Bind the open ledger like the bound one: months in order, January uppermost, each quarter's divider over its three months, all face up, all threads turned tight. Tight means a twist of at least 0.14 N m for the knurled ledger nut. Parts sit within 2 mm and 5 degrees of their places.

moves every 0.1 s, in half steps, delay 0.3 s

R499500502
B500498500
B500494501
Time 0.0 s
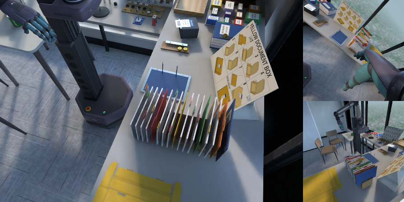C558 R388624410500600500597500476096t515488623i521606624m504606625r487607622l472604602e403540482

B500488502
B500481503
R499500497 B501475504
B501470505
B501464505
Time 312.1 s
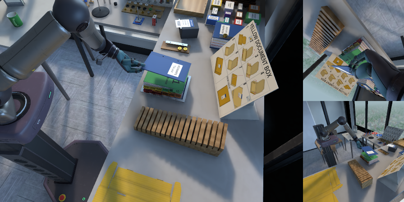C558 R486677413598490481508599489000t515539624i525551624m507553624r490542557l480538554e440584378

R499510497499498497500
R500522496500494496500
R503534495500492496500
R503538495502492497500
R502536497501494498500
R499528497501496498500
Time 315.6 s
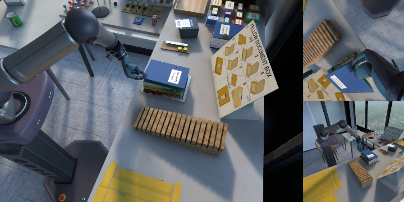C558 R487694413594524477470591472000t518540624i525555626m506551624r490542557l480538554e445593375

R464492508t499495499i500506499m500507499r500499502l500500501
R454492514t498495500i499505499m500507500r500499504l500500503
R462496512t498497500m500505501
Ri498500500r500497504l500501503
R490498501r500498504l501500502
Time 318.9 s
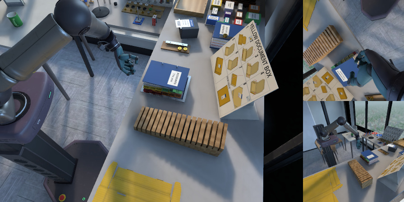C558 R479682416594524477470591472018t517523606i517570607m506544573r490540566l479539559e442584375

R499496494484480511500t500501500
R499494494479474515500
R499494494474466519500
R499494494469460523500e509498482
R497494493465454526500
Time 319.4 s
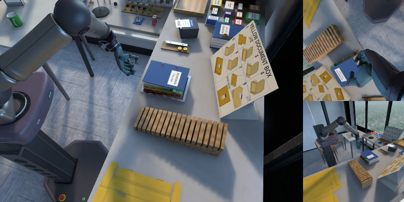C558 R480681416595527482468588465018t517524606i517570608m506544574r491540566l479539559e442584374

R497494493462450528500e510498476
R495496492458446530500
R493496493457442532500e511500471
R491496492455438535500e512500470
R489496491454434537500e511498467
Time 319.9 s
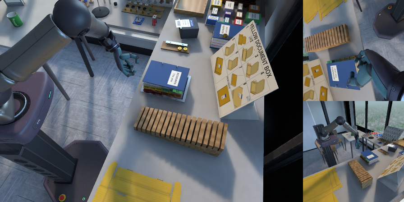C558 R480681415592540501469573439018t517524607i517570608m506544574r491540566l479539559e443582370

R485496491452432539500e510496469
R481498488452430539500e508496468
R480498487452428539500e508496468
R478498486454428537500e508496468
R477496484455430535500e507496469
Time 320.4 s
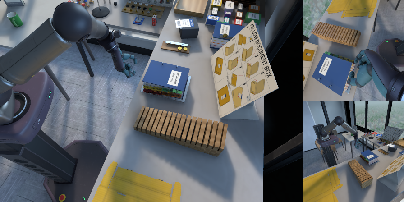C558 R477682415573565521488543410018t517524607i517570608m506544574r491540566l479539559e445582364

R476496483456432536500e506496468
R475496480457434535500e505496470
R475496480460436534500e503496472
R475494480464440532500e504496474
R478494479466446528500e504496474
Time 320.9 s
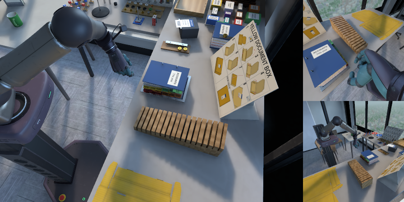C558 R472682413541588525527514405018t517524607i517570608m506544574r491540566l479539559e446581357

R478494479471450524500e502496478
R481494481475456522500e503498480
R484494483478462520500e502498482
R486494484482470514500e501498487
R490496486486478510500
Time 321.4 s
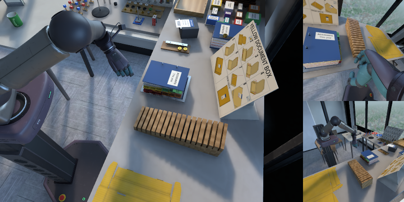C558 R467682409513598512562501421018t517524607i517570608m506544574r491540566l479539559e447580352

R492496490490484508500
hold
hold
hold
hold
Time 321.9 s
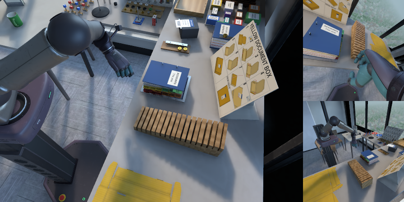C558 R464681406501600501576500436018t517524607i517570608m506544574r491540566l479539559e447579349

hold
B500502499
B501508497
B502515493
B504522490
B505529487
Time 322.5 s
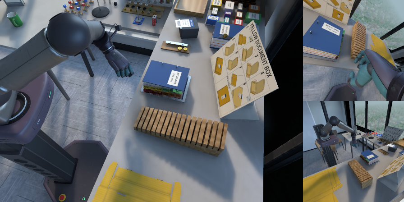C558 R464681405500600500578500437018t517524607i517570608m506544574r491540566l479539559e447579349

B506535485
B506541482
B507546479
B509550477
B510554476
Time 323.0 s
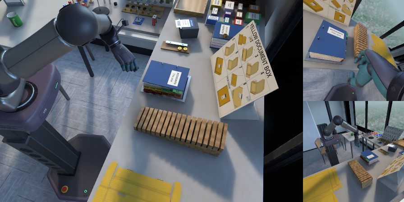C558 R469681414500600500575500434018t517524607i517570608m506544574r491540566l479539559e450579358

B510558474
B510561472
B511563471
B511565471
B511566471
